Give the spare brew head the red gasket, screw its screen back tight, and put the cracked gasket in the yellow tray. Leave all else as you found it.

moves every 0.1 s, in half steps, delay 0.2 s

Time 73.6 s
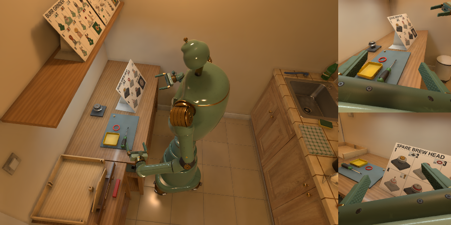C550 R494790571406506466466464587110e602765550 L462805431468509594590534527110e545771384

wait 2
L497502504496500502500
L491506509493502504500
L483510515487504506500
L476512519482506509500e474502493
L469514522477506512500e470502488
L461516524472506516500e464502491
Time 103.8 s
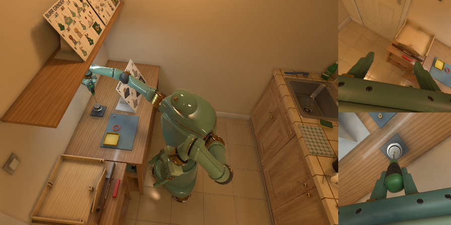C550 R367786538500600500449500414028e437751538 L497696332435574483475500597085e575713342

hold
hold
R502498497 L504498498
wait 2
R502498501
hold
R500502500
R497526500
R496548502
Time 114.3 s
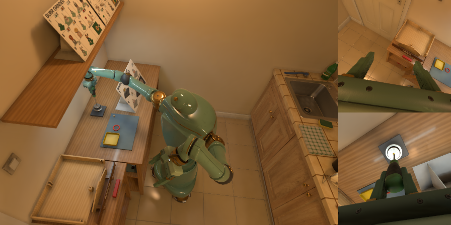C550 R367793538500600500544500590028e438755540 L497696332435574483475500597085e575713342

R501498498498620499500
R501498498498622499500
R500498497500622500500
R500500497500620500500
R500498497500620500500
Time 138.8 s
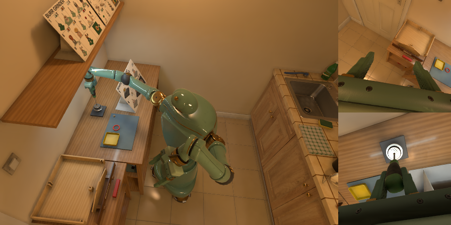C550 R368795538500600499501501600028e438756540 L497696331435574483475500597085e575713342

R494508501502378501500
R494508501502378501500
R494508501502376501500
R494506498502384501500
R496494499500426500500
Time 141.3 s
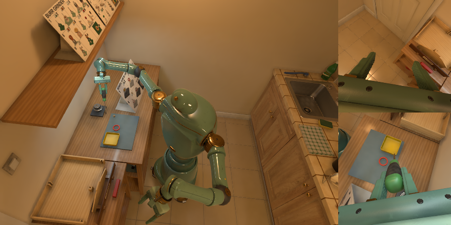C550 R400775515513575434416473453028e463755561 L488754305443576469453500588080e580750328

R519492489 L482610448500490500500e492560501
L484602452500490500500
R503498500498500499500 L490576467500492500500
L494548478500494500500
L499520489
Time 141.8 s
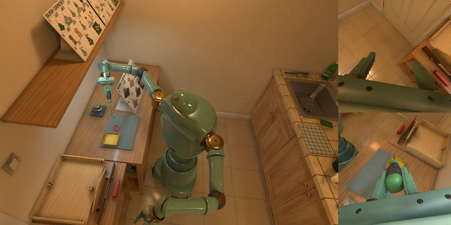C550 R407773511520564426421465449028e465757562 L483782291447578465445500583080e578764328

L500506497
R502498501
hold
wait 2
B500500499
B500500494
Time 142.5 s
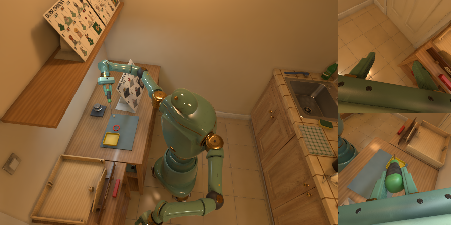C550 R407773511520564425421465449028e465757562 L483787289448577464443500582080e577766329

B500500487
B500500480
B500500473
B500500467
B500500460
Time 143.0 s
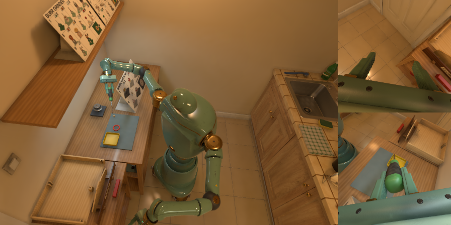C550 R410773519516564425418465454028e471757567 L473787294446577467448500585080e570766328

B499500454
B499500447
B500500442
B500500437
B500500432
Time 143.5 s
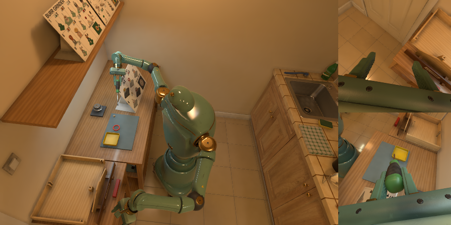C550 R421773541504564423412465467028e486757577 L448787309441577476462500592080e552766327

B500500428
B499500424
B499500421
B500500418
B500500416
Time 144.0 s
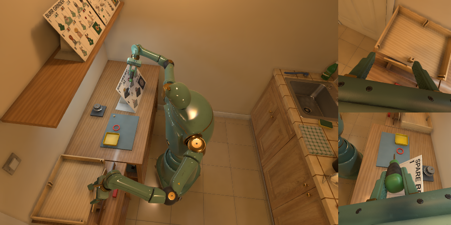C550 R449773577482564425406465493028e525757594 L409787346437577494490500599080e511766335

B499500414
B499500413
B500500412
B500500412
B500500413
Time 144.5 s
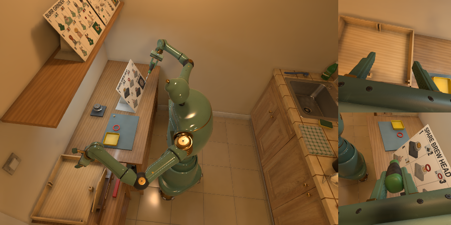C550 R490773605459563434409465523028e567757597 L380787398438577514521500598080e474766356

B499500415
B499500416
B500500419
B500500422
B500499425
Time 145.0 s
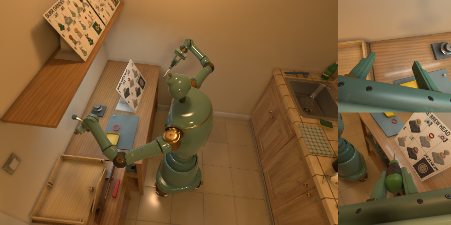C550 R532773618443563448419465547028e600757590 L369787450444577530547500588080e450766380

B499499429
B499500433
B500500438
B500500444
B500500450
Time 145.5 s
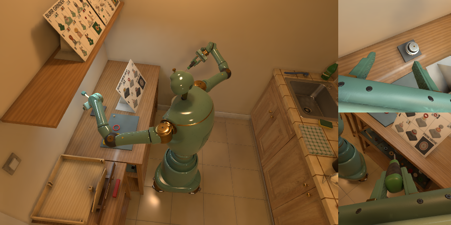C550 R574773619431563465434465567028e633757574 L373787500454577544569500573080e432766412

B500500455
B500500461
B499500468
B499500475
B500500482
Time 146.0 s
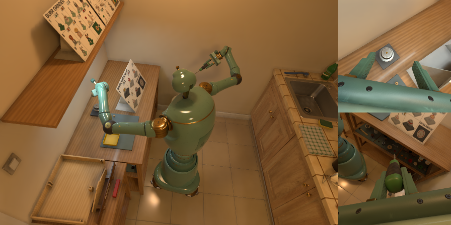C550 R600773614426563477446465577028e652757559 L381787530462577551580500560080e425766435

B500500489
hold
hold
L498502499
L490516500502500501500
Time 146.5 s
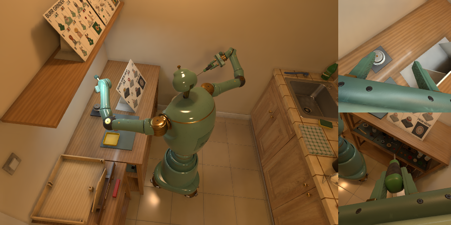C550 R607773612425564480450465579028e658757553 L385787538465577552583500556080e423766443

L480536500505502504500
L462566501508502506500
L446592501512504507500
L439608504515504509500
L440612502515504509500
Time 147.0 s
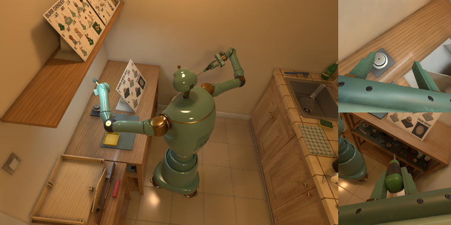C550 R607773612425564480450465579028e657757553 L379797538463574556583500555080e424771442

L452602501511504509500
L467588500508502506500
L483562499506500505500
L496536499
L500514497
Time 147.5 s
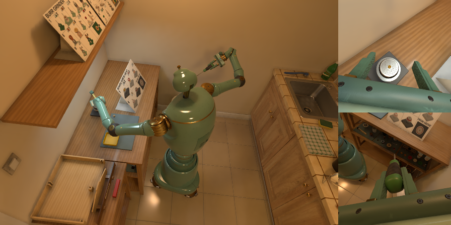C550 R607773612425564480450465579028e657757553 L366823539461566564585500552080e428785444

L501504498
hold
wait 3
L502498501
L500498503
hold
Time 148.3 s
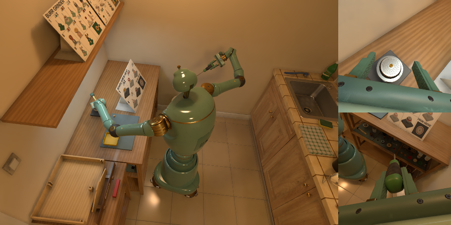C550 R607773612425564480450465579028e657757553 L366826539460565564585500553080e430788444

hold
hold
L500508500500500500481
L498520499
L496532499
L496536499
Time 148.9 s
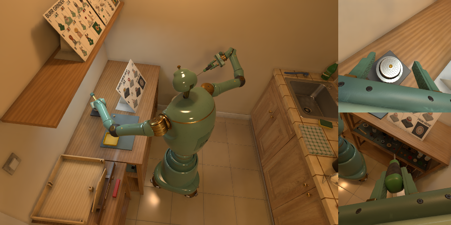C550 R607773612425564480450465579028e657757553 L366827539460565564585500553078e430788445

L498528499
L500516497
hold
hold
hold
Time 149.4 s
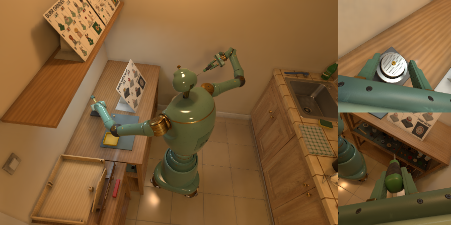C550 R607773612425564480450465579028e657757553 L365834539460565564585500553061e431791446

L500500500500500500496
hold
L500498500500500500496
L500498500500500500496
L501498498500500500496
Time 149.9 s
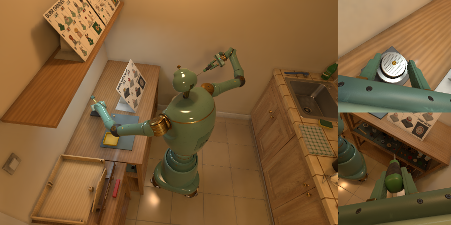C550 R607773612425564480450465579028e657757553 L365834539460565564585500553055e431791447

L501500498500500500496
L501500498500500500496
L500500500
L500498500500500500496
L500496500
L500488500
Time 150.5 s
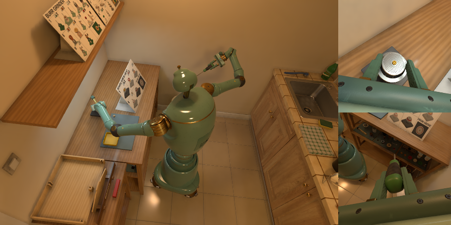C550 R607773612425564480450465579028e657757553 L365834539460565564585500553050e431791447

L500476500
L496470492500498500505
L490474477500494500500
L479494451500490500500
L471526427500486500500
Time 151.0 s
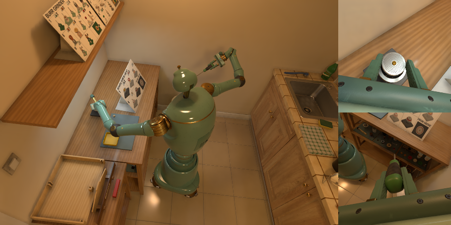C550 R607773612425564480450465579028e657757553 L365830538459566564584500554050e430789445

L464550412500482500500
L462558408500480500500
L465558415500484500500
L472554428500490500500
L481548450502494501500
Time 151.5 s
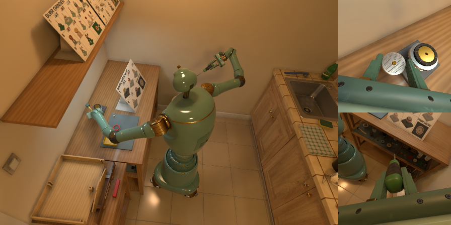C550 R607773612425564480450465579028e657757553 L356841516450566556575500566050e431793432

L489542471500496500500
L497536488
L501528496
L500518497
L498508499
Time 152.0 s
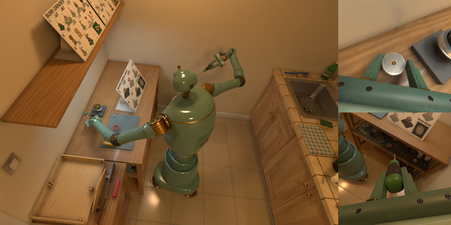C550 R607773612425564480450465579028e657757553 L353851508449566555573500568050e433796431

L500504500
hold
hold
L502504501500500500524
hold
L500502500
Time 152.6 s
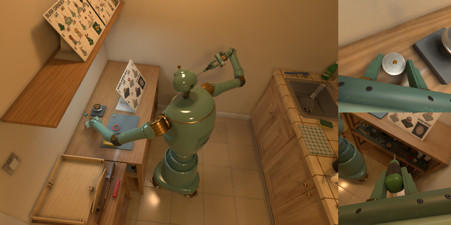C550 R607773612425564480450465579028e657757553 L353852508448566555573500568050e434797432

hold
L500496500
L500486500
L500470500
L501446498
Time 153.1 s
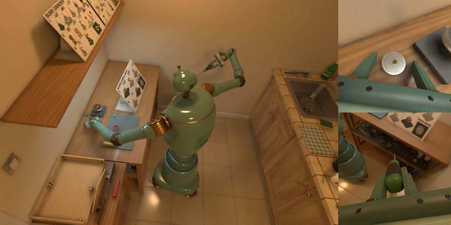C550 R607773612425564480450465579028e657757553 L353853508448566555573500568074e434797432

L502426501500502500511
L510420520500506500500
L519426545502510501500
L531436577503516502500
L542448603503522502500
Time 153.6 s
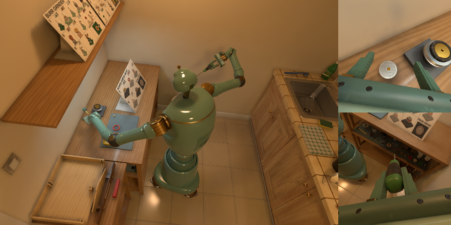C550 R607773612425564480450465579028e657757553 L354837511450565557575500566085e431791428

L544462607503522502500
L539474596502516501500
L530488566503510500500
L518498539
L506504515
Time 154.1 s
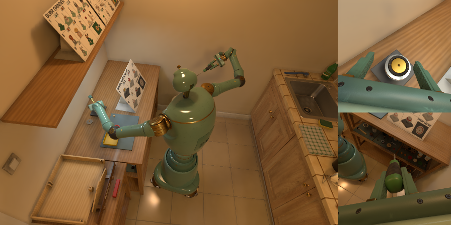C550 R607773612425564480450465579028e657757553 L365826537459563566585500553085e430788442

hold
hold
L501498498
L501500498500500500493
L501512498
L501524498
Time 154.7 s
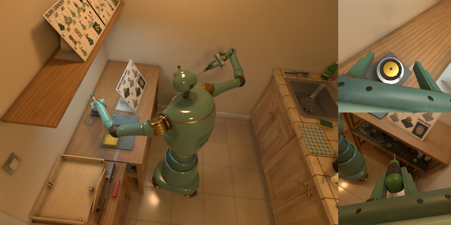C550 R607773612425564480450465579028e657757553 L365827539459563566585500553085e430789444

L501538498
L498544499
L498536499
L501520498
L501508498
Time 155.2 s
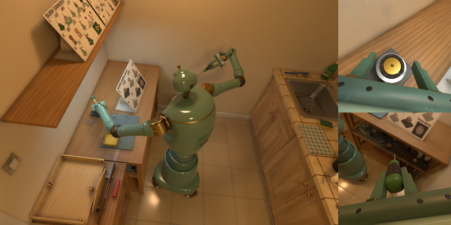C550 R607773612425564480450465579028e657757553 L365834539459563566585500553078e432792445

L501502498500500500460
L500498500500500500460
L500498500500500500460
L500498500500500500490
L501496498500500500490
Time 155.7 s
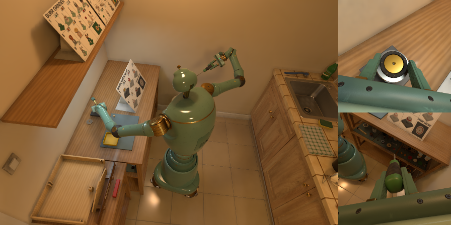C550 R607773612425564480450465579028e657757553 L365837539459563566585500553057e432793446

L501488498500500500490
L501478498
L512466494500502500500
L530464488500506500500
L560482475500514500500
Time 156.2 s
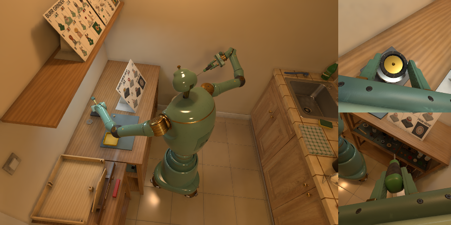C550 R607773612425564480450465579028e657757553 L365835539459563566585500553057e432792445

L588504464500518500500
L606520458500522500500
L613528456500524500500
L615532455501526498500
L614532454501524498500
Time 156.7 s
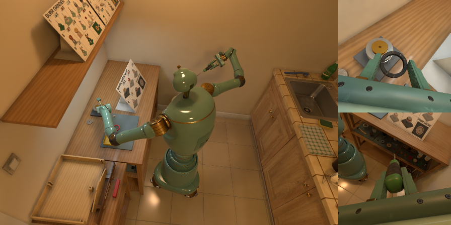C550 R607773612425563480450465579028e657757553 L385833531468563571591501541057e432793424

L602536460500520497500
L583540468500516497500
L558546477
L538546484500504500500
L522538492
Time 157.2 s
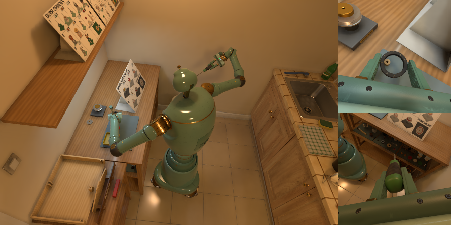C550 R607773612425564480450465579028e657757553 L409841522480563575597500525057e436795411

L511526496
L504516498
L501508498
L500504500
hold
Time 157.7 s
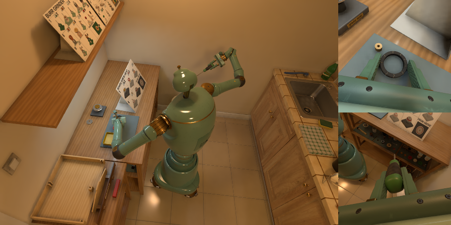C550 R607773612425564480450465579028e657757553 L415850519481563576597500524057e440798409

hold
L500500500500500500519
hold
L500500500
hold
L501492498
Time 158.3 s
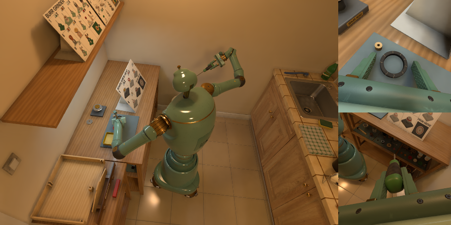C550 R607773612425564480450465579028e657757553 L415850519482563575597500524076e440799409

L500480500
L499462494498500499509
L498446486494498498500
L497452465482492494500
L496474436467484490500
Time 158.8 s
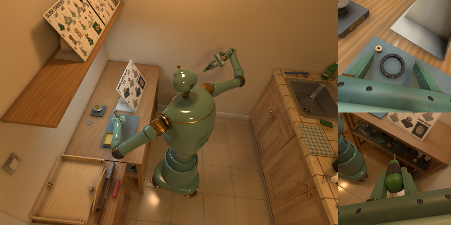C550 R607773612425564480450465579028e657757553 L415845519482564575597500524085e439797408

L495496415460482487500
L495510408460482487500
L496516421469486488500
L497514445482494494500
L499510469
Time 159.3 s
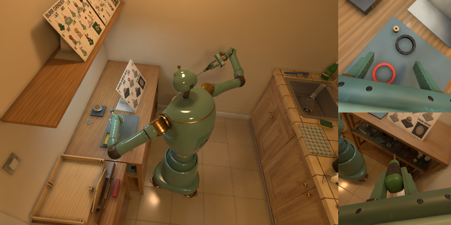C550 R607773612425564480450465579028e657757553 L413841500480584551593500537085e435785402

hold
hold
hold
hold
hold
hold
